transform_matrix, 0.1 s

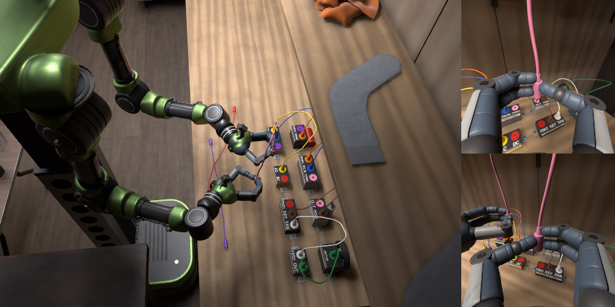R 513 -201 309, 95 31 -3, 32 -95 7, 4, tips 0 -10 125, 12 12 131, -12 12 131. L 579 -108 310, 91 -41 -2, -41 -91 -7, 3, tips 0 9 125, 12 -10 130, -12 -11 130. Base. Camera 373 -770 1284, 5 57 -82, 100 -10 0
right matrix: 0.006 0.316 0.949 0.513 0.074 -0.946 0.314 -0.201 0.997 0.068 -0.029 0.309; gripper: 0.004; thumb: 0.000 -0.010 0.125; index: 0.012 0.012 0.131; middle: -0.012 0.012 0.131
left matrix: -0.008 -0.405 0.914 0.579 -0.070 -0.912 -0.405 -0.108 0.998 -0.067 -0.021 0.310; gripper: 0.003; thumb: 0.000 0.009 0.125; index: 0.012 -0.010 0.130; middle: -0.012 -0.011 0.130
base: 0.000 0.000 0.000

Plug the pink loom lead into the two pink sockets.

right matrix: 0.006 0.316 0.949 0.513 0.074 -0.946 0.314 -0.201 0.997 0.068 -0.029 0.303; gripper: 0.000; thumb: 0.000 0.005 0.115; index: 0.012 -0.005 0.120; middle: -0.012 -0.004 0.121
left matrix: -0.008 -0.406 0.914 0.579 -0.070 -0.912 -0.405 -0.108 0.998 -0.067 -0.021 0.305; gripper: 0.000; thumb: 0.000 -0.011 0.109; index: 0.012 0.009 0.117; middle: -0.012 0.010 0.116
